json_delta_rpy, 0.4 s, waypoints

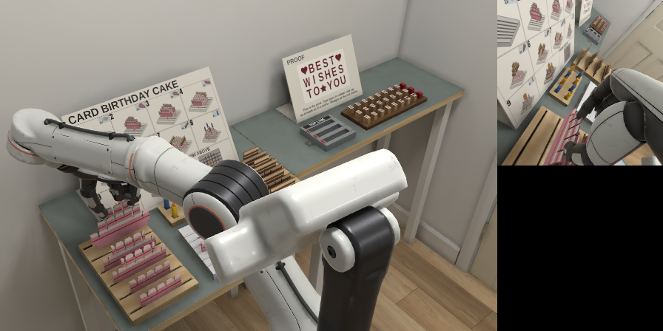R 653 101 156, 1 1 -100, 3 -100 -1, 26, tips 21 34 176, 22 100 178, 9 62 94, -14 58 84, -30 58 76. Base. Camera -234 387 973, 63 -46 -62, -59 -81 0

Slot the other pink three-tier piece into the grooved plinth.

{"arm": {"position": {"x": -31.9, "y": -65.8, "z": 48.7}, "rotation": {"roll": 0.0, "pitch": 0.6, "yaw": -1.2}, "grip": 0.08, "thumb": {"thumb_x": 0.9, "thumb_y": 8.8, "thumb_z": -1.7}, "index": {"index_x": 0.9, "index_y": -8.6, "index_z": -1.7}, "middle": {"middle_x": 0.0, "middle_y": 1.0, "middle_z": -4.0}, "ring": {"ring_x": -1.0, "ring_y": 1.0, "ring_z": -4.0}, "little": {"little_x": 0.0, "little_y": 1.0, "little_z": -3.0}}}
